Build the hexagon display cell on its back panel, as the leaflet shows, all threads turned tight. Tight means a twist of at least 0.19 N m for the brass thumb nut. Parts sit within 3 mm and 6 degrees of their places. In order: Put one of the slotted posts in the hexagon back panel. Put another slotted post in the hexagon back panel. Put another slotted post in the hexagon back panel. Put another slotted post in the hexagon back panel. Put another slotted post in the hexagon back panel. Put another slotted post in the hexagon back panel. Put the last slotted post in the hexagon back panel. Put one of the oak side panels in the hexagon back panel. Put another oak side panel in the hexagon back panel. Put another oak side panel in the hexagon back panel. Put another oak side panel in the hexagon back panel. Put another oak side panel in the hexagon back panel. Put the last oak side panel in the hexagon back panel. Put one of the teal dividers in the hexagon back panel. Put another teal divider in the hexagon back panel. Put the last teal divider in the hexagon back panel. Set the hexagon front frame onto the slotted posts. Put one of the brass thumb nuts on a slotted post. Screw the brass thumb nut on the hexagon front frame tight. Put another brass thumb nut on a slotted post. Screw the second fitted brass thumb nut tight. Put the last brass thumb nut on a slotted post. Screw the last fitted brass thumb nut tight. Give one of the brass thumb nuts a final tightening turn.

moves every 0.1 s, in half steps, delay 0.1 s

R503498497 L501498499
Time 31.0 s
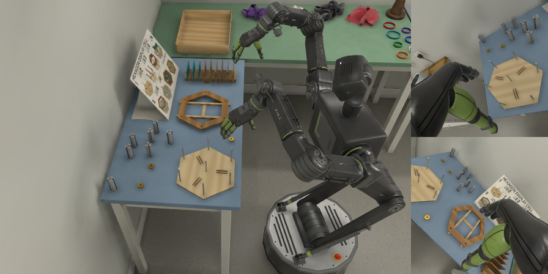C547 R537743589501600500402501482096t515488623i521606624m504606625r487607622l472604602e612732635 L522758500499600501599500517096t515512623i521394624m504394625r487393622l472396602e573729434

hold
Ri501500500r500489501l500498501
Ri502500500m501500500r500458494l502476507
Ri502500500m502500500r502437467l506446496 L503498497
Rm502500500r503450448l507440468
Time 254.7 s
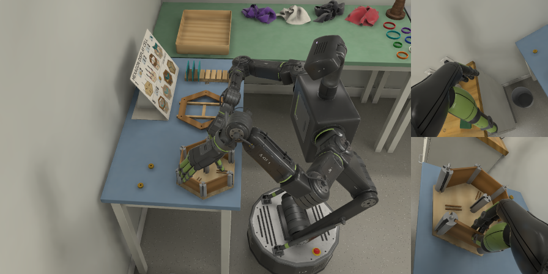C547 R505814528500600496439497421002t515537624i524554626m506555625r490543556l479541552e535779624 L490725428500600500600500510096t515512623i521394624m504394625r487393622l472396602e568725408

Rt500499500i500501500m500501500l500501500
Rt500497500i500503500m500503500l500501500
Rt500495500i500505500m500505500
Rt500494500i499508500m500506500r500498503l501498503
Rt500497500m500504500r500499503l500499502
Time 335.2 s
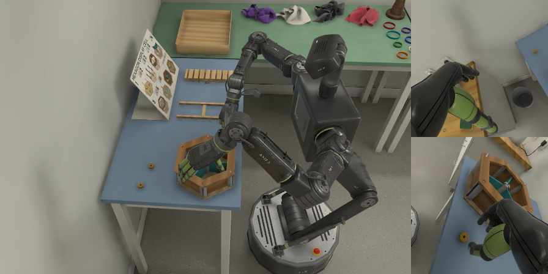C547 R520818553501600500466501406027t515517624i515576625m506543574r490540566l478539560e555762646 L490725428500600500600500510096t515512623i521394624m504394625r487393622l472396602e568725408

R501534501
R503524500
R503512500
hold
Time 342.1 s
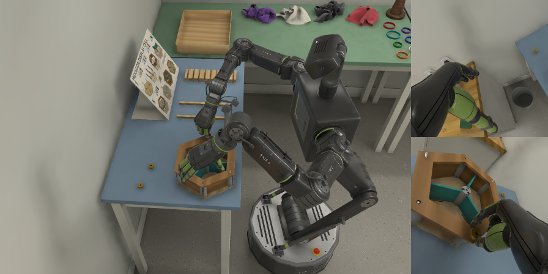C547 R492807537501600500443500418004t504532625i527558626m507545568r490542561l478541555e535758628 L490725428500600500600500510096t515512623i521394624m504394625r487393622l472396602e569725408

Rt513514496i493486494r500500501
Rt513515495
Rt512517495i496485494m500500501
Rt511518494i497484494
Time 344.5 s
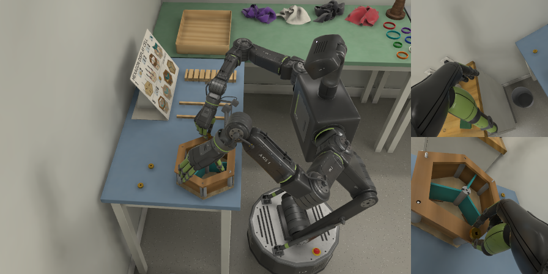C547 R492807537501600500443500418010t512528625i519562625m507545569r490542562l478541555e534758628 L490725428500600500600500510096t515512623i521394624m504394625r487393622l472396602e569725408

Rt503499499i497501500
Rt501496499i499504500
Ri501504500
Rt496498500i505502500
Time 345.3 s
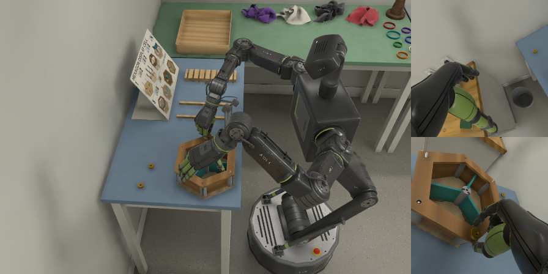C547 R492807537501600500443500418014t505526625i525565626m507545569r490542562l478541555e535758628 L490725428500600500600500510096t515512623i521394624m504394625r487393622l472396602e569725408

Rt506513499i496488497
Rt512516498i492485495
Rt515510499
hold
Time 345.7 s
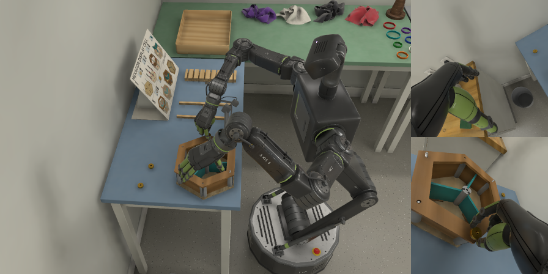C547 R492807537501600500443500418001t501535624i529558625m507545569r490542562l478541555e535758628 L490725428500600500600500510096t515512623i521394624m504394625r487393622l472396602e569725408

Rt514509498i493487495
Rt514511497i493487494
Ri493486493
Rt513514495i494486493
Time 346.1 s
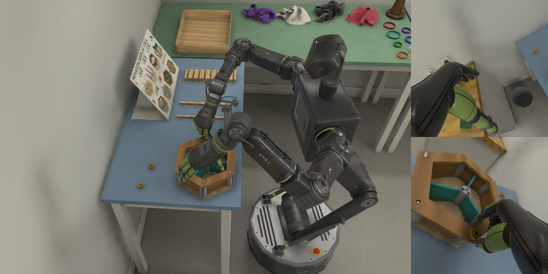C547 R492807537501600500443500418006t506531625i526560626m507545569r490542562l478541555e535758628 L490725428500600500600500510096t515512623i521394624m504394625r487393622l472396602e569725408

Rt512516495i494485494
Rt511517494
Rt510518494i498484494
Rt502500500i497500500
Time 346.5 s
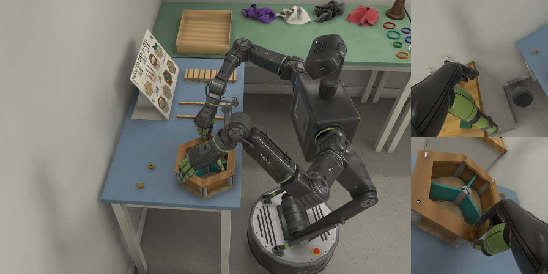C547 R492807537501600500443500418010t513528625i518563625m507545569r490542562l478541555e535758628 L490725428500600500600500510096t515512623i521394624m504394625r487393622l472396602e569725408

Rt501497500i498503500
Rt500495500i499504500
Rt498497499i502503499
Rt492499500i508500500
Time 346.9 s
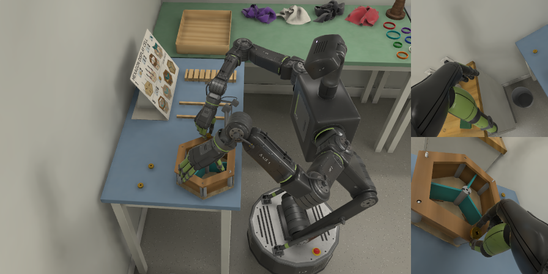C547 R492807537501600500443500418015t515525625i515566626m507545569r490542562l478541555e535758628 L490725428500600500600500510096t515512623i521394624m504394625r487393622l472396602e569725408

Rt487504500i513497500
Rt486507500i513493500
Rt492508500i507492500
Rt502511499i499490498
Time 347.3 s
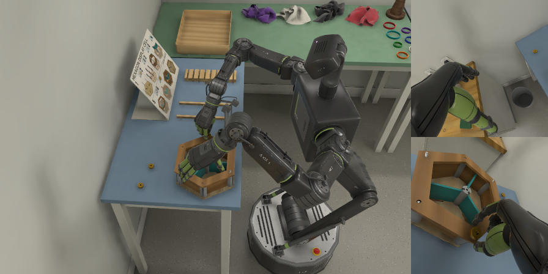C547 R492807537501600500443500418012t502527625i528564625m507545569r490542562l478541555e535758628 L490725428500600500600500510096t515512623i521394624m504394625r487393622l472396602e569725408

Rt510515499i493486496
Rt513515497i492484494
Rt514509499i494488496
Rt514509498i494488495
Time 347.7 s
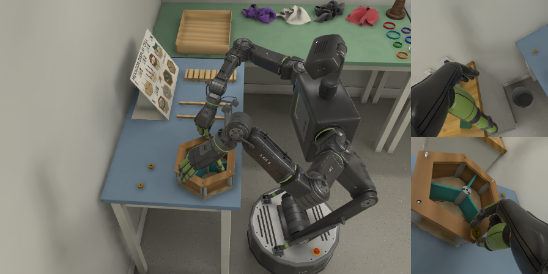C547 R492807537501600500443500418002t502534625i528557625m507545569r490542562l478541555e535758628 L490725428500600500600500510096t515512623i521394624m504394625r487393622l472396602e569725408

Rt514510498i493488495
Rt513512497i492487494
Rt513513496
Rt513515495i495485493
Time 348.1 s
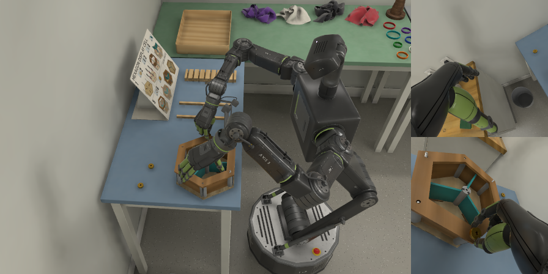C547 R492807537501600500443500418007t506531625i525560626m507545569r490542562l478541555e535758628 L490725428500600500600500510096t515512623i521394624m504394625r487393622l472396602e569725408

Rt512517494i496485493
Ri497484494
Rt509518494
Rt502498500i499501500
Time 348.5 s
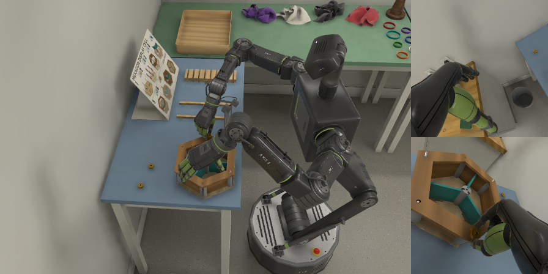C547 R492807537501600500443500418010t514528625i516563625m507545569r490542562l478541555e535758628 L490725428500600500600500510096t515512623i521394624m504394625r487393622l472396602e569725408

Rt500495500i500504500
Rt499495500i501504500
Rt494498500i505502500
Rt489502500i511498500
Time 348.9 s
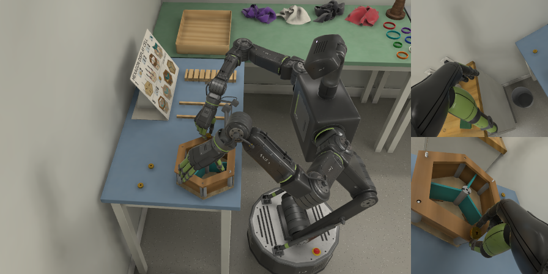C547 R492807537501600500443500418016t515524625i516566625m507545569r490542562l478541555e535758628 L490725428500600500600500510096t515512623i521394624m504394625r487393622l472396602e569725408

Rt486506500i514494500
Rt489508500i510492500
Rt497510500i502491499
Rt507513499i495487497
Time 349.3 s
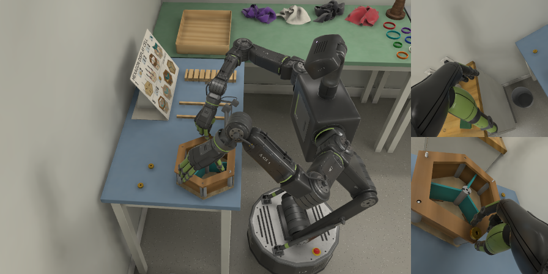C547 R492807537501600500443500418010t500528625i530562626m507545569r490542562l478541555e535758628 L490725428500600500600500510096t515512623i521394624m504394625r487393622l472396602e569725408

Rt513516497i492484494
Rt515510498i493487495
Ri493488495
hold
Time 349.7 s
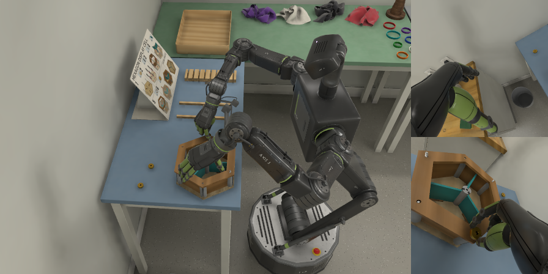C547 R492807537501600500443500418001t502534624i529557625m507545569r490542562l478541555e535758628 L490725428500600500600500510096t515512623i521394624m504394625r487393622l472396602e569725408

Rt513511497i492487494
Rt513513496
Rt513514495i493486493
Rt512516495
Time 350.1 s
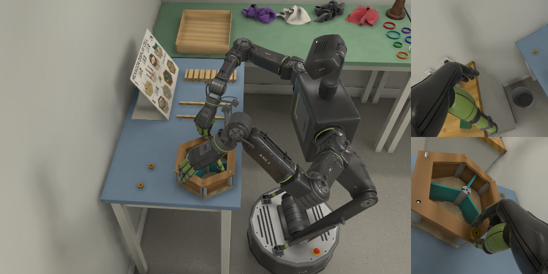C547 R492807537501600500443500418008t507530625i524560626m507545569r490542562l478541555e535758628 L490725428500600500600500510096t515512623i521394624m504394625r487393622l472396602e569725408

Rt511517495i496484494
Rt510518494
Rt503499500i498501500
Rt500497500i500503500
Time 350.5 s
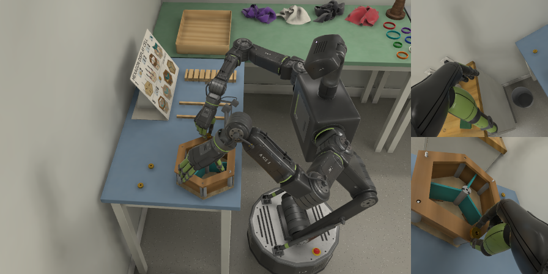C547 R492807537501600500443500418011t515528625i515563625m507545569r490542562l478541555e535758628 L490725428500600500600500510096t515512623i521394624m504394625r487393622l472396602e569725408

Rt499495500i500504500
Rt496497499i503503499
Rt491500499i509500499
Rt486505500i513496500
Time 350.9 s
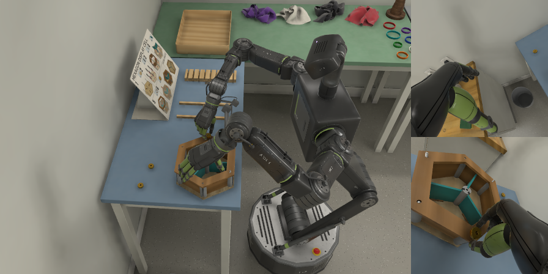C547 R492807537501600500443500418017t514524625i516567625m507545569r490542562l478541555e535758628 L490725428500600500600500510096t515512623i521394624m504394625r487393622l472396602e569725408

Rt487507500i513493500
Rt494509500i506492500
Rt504512499i498489498
Rt511515498i492485495
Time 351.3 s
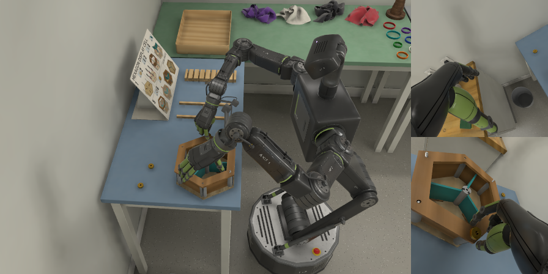C547 R492807537501600500443500418008t499530625i531561625m507545569r490542562l478541555e535758628 L490725428500600500600500510096t515512623i521394624m504394625r487393622l472396602e569725408

Rt512515498i491484495
Rt514509499i493488496
Ri494488495
Rt515510497i494487494
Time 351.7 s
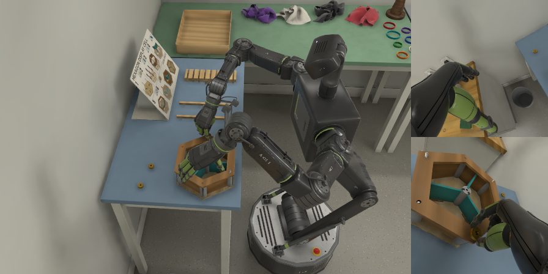C547 R492807537501600500443500418003t503533625i527558626m507545569r490542562l478541555e535758628 L490725428500600500600500510096t515512623i521394624m504394625r487393622l472396602e569725408

Rt514512497i493487494
Rt514513496
Rt513515495i495485493
Rt512517494i496484493
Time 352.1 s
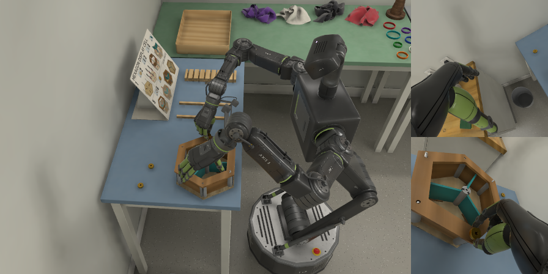C547 R492807537501600500443500418008t508529625i522561626m507545569r490542562l478541555e534758628 L490725428500600500600500510096t515512623i521394624m504394625r487393622l472396602e569725408

Ri497484494
Rt508518494
Rt500498500i499502500
Rt499495500i500504500
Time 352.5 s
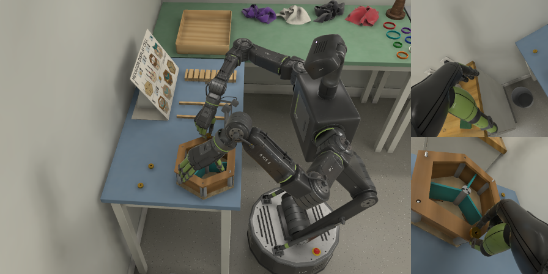C547 R492807537501600500443500418011t516528625i515563625m507545569r490542562l478541555e535758628 L490725428500600500600500510096t515512623i521394624m504394625r487393622l472396602e569725408

Rt498495500i502504500
Rt493498500i507501500
Rt487503500i512497500
Rt485507500i513494500
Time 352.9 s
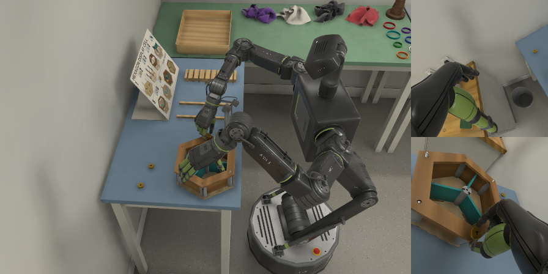C547 R492807537501600500443500418017t513523625i518567625m507545569r490542562l478541555e535758628 L490725428500600500600500510096t515512623i521394624m504394625r487393622l472396602e569725408

Rt491508499i509493499
Rt500510499i501491498
Rt509514499i494486497
Rt512515498i491484495
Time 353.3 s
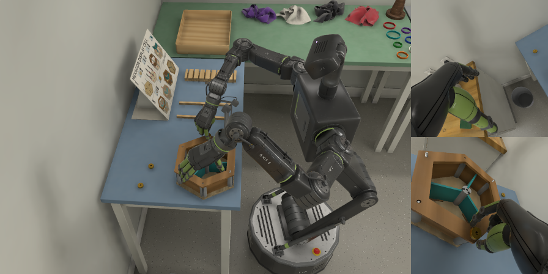C547 R492807537501600500443500418005t500532624i531559625m507545569r490542562l478541555e535758628 L490725428500600500600500510096t515512623i521394624m504394625r487393622l472396602e569725408

Rt514510499i493488496
hold
Rt514510498i494488495
Rt513512497i493487494
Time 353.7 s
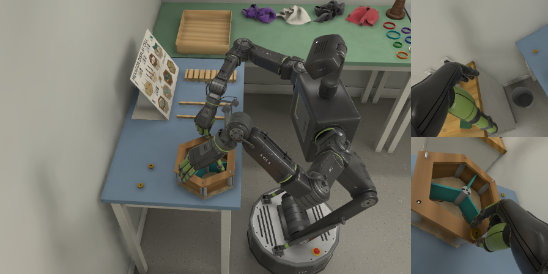C547 R492807537501600500443500418004t504533625i528558626m507545569r490542562l478541555e535758628 L490725428500600500600500510096t515512623i521394624m504394625r487393622l472396602e569725408

Rt513513496
Rt513515495i494486493
Rt513516495
Ri496484494
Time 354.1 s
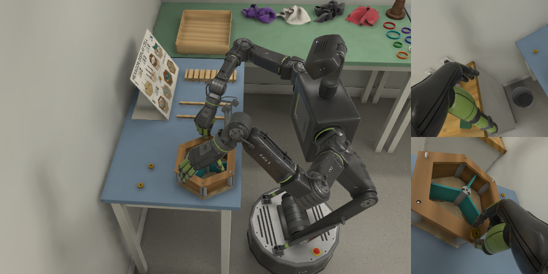C547 R492807537501600500443500418009t508529625i522561626m507545569r490542562l478541555e534758628 L490725428500600500600500510096t515512623i521394624m504394625r487393622l472396602e569725408

Rt510518494
Rt502499499i497501500
Rt500496500i500504500
Rt499495500
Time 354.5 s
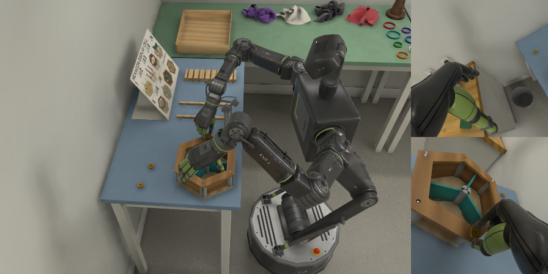C547 R492807537501600500443500418011t516528625i515564626m507545569r490542562l478541555e535758628 L490725428500600500600500510096t515512623i521394624m504394625r487393622l472396602e569725408

Rt496497500i505502500
Rt490501500i510499500
Rt486505500i514495500
Rt487508500i511493500
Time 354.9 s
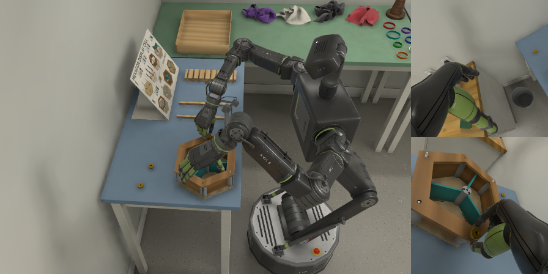C547 R492807537501600500443500418017t511524625i520567626m507545569r490542562l478541555e535758628 L490725428500600500600500510096t515512623i521394624m504394625r487393622l472396602e569725408

Rt495509500i504492499
Rt506513499i496488497
Rt513516498i492484495
Rt515510499i493487496
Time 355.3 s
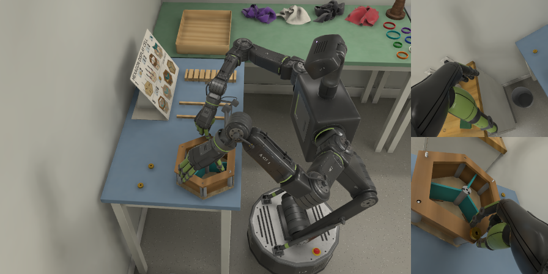C547 R492807537501600500443500418002t501534625i530558625m507545569r490542562l478541555e535758628 L490725428500600500600500510096t515512623i521394624m504394625r487393622l472396602e569725408

Ri493488495
Rt514510498
Rt513511497i493487494
Rt513513496i493487494
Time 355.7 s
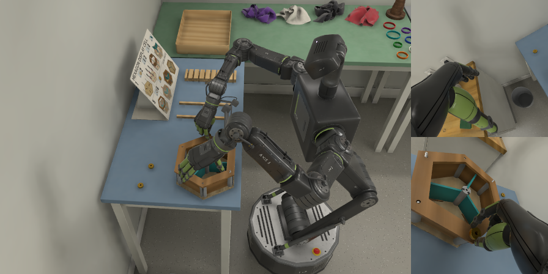C547 R492807537501600500443500418005t505532625i527559626m507545569r490542562l478541555e535758628 L490725428500600500600500510096t515512623i521394624m504394625r487393622l472396602e569725408

Rt513514495
Rt513516495i495485494
Rt511517494
Rt510518494i497484494
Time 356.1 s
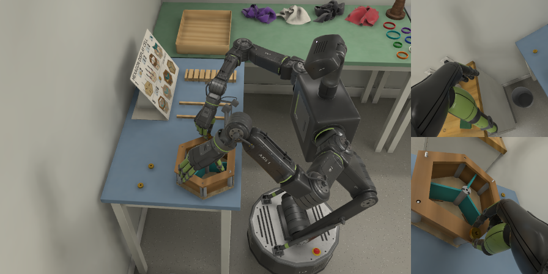C547 R492807537501600500443500418010t511528625i520562626m507545569r490542562l478541555e535758628 L490725428500600500600500510096t515512623i521394624m504394625r487393622l472396602e569725408

Rt503500499i496501499
Rt502497499i498503499
Rt501496500i500504500
Rt498497500i502503500
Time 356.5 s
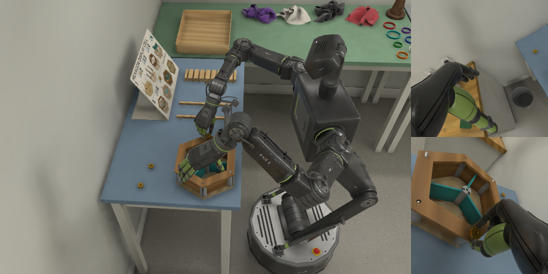C547 R492807537501600500443500418013t515526624i515565625m507545569r490542562l478541555e535758628 L490725428500600500600500510096t515512623i521394624m504394625r487393622l472396602e569725408

Rt492499500i508500500
Rt486504500i512496500
Rt486507500i513493500
Rt492508500i507493500
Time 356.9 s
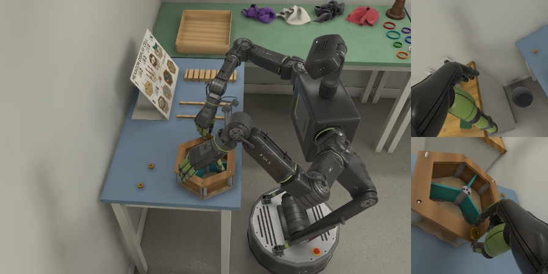C547 R492807537501600500443500418016t507524625i523566625m507545569r490542562l478541555e535758628 L490725428500600500600500510096t515512623i521394624m504394625r487393622l472396602e569725408

Rt502511499i500490498
Rt510515499i493486496
Rt512515497i491484494
Rt514510499i493487496
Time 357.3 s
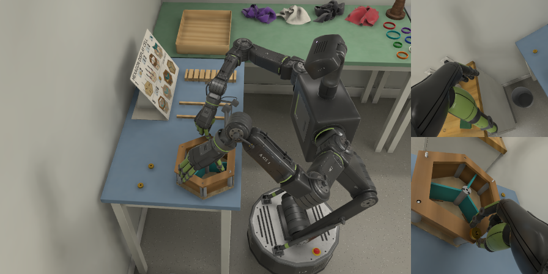C547 R492807537501600500443500418002t502534625i530557625m507545569r490542562l478541555e535758628 L490725428500600500600500510096t515512623i521394624m504394625r487393622l472396602e569725408

Ri494488495
Rt514511498
Rt514512497i493487494
Rt514513496
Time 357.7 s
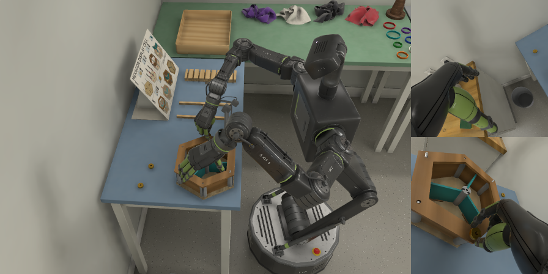C547 R492807537501600500443500418005t504532625i527559626m507545569r490542562l478541555e535758628 L490725428500600500600500510096t515512623i521394624m504394625r487393622l472396602e569725408

Rt514514495i494486493
Rt512516494i495485493
Rt511517495i496484494
hold
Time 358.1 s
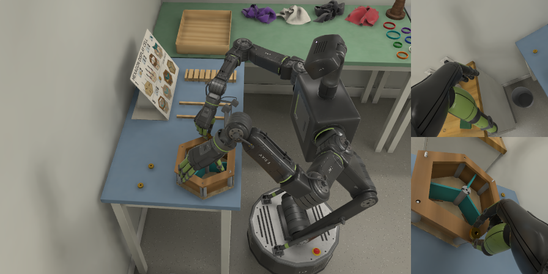C547 R492807537501600500443500418010t511529625i520562625m507545569r490542562l478541555e535758628 L490726428500600500600500510096t515512623i521394624m504394625r487393622l472396602e569725408

Rt502498500i498501500
Rt500495500i499504500
Rt499495500i501504500
Rt494498500i505502500
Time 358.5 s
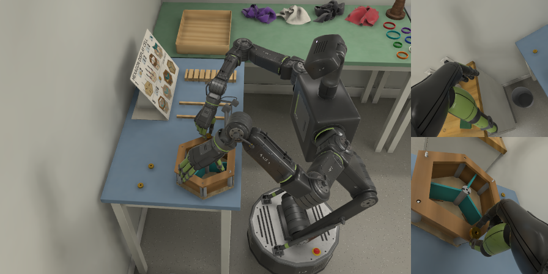C547 R492807537501600500443500418015t515525625i515566625m507545569r490542562l478541555e535758628 L490725428500600500600500510096t515512623i521394624m504394625r487393622l472396602e569725408

Rt489502500i511498500
Rt486506500i514494500
Rt489508499i510492499
Rt498510499i503491498
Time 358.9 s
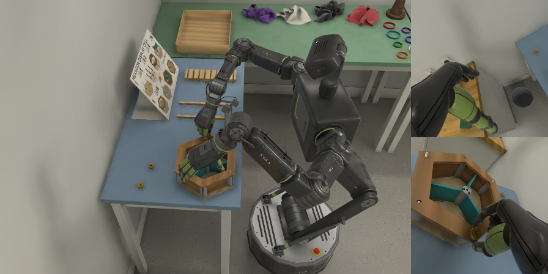C547 R492807537501600500443500418014t504526625i526565626m507545569r490542562l478541555e535758628 L490725428500600500600500510096t515512623i521394624m504394625r487393622l472396602e569725408

Rt507513499i495488497
Rt512515498i492485495
Rt514510499i493488496
Ri493488496
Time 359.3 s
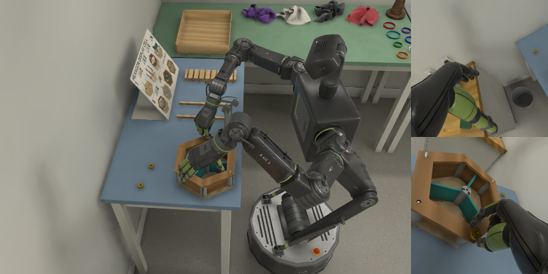C547 R492807537501600500443500418002t502534625i529557625m507545569r490542562l478541555e535758628 L490725428500600500600500510096t515512623i521394624m504394625r487393622l472396602e569725408

R501500501t514510498i493488495
Rt513511497i493487494
Rt513513496i493486494
Rt513515495
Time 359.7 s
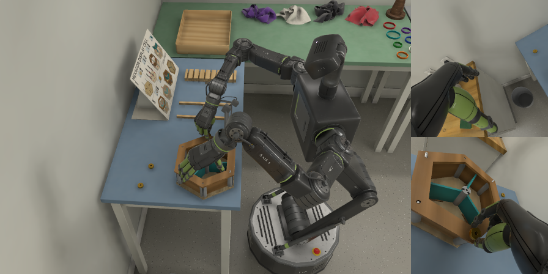C547 R492807537501600500443500418007t506530625i525560625m507545569r490542562l478541555e534758628 L490725428500600500600500510096t515512623i521394624m504394625r487393622l472396602e569725408

Rt512516495i495485494
Rt512518494
Ri498484494
Rt503500499i498501499
